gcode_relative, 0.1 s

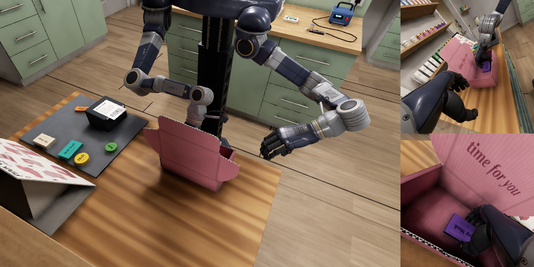R 470 152 879, 0 0 -100, 100 -2 0, 49, tips 14 14 124, 21 78 126, 4 78 125, -13 78 122, -27 88 110. L 426 433 1022, 13 -23 -96, -46 85 -26, 58, tips 15 -10 125, 21 -83 125, 4 -84 125, -13 -84 121, -28 -86 109. Base. Camera 968 405 1609, -63 -27 -73, -43 90 4

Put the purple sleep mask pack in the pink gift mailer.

T1 G91 G1 X0.0 Y0.0 Z0.0 A0.0 B0.0 C0.0 S33.5
T2 G91 G1 X0.0 Y0.0 Z0.0 A0.0 B0.0 C0.0 S57.6
